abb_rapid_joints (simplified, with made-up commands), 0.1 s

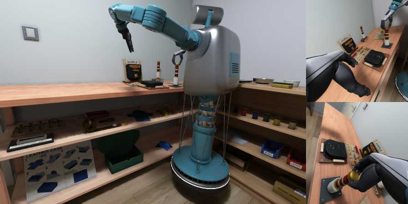R joints 136 43 -112 139 76 -53 66, 384 -79 1035, 0 0 -100, 78 63 0, 24, tips 16 24 124, 25 64 126, 6 63 125. L joints 72 102 -47 97 133 -84 -27, 356 450 1102, -19 -28 -94, -82 58 0, 81, tips 15 1 124, 21 -95 126, 5 -95 125. Torso joints 266. Base. Camera -459 1005 996, 70 -67 -24, -68 -73 5
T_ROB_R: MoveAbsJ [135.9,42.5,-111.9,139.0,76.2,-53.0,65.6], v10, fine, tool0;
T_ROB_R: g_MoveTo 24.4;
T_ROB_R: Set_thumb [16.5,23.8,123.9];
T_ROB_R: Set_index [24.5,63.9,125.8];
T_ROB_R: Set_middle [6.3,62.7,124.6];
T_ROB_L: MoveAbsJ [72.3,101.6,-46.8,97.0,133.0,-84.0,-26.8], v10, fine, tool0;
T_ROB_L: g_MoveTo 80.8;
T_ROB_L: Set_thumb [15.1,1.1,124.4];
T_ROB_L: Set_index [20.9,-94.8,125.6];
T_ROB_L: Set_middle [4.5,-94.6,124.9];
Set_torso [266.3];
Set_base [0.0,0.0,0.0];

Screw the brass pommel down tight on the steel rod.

T_ROB_R: MoveAbsJ [135.9,42.4,-111.9,139.0,76.0,-53.3,66.3], v10, fine, tool0;
T_ROB_R: g_MoveTo 9.8;
T_ROB_R: Set_thumb [17.8,39.9,119.3];
T_ROB_R: Set_index [22.6,54.0,122.8];
T_ROB_R: Set_middle [5.6,55.7,122.1];
T_ROB_L: g_MoveTo 80.7;
T_ROB_L: Set_thumb [15.1,1.0,124.4];
T_ROB_L: Set_index [20.8,-95.6,125.5];
Set_base [-0.1,0.0,0.0];
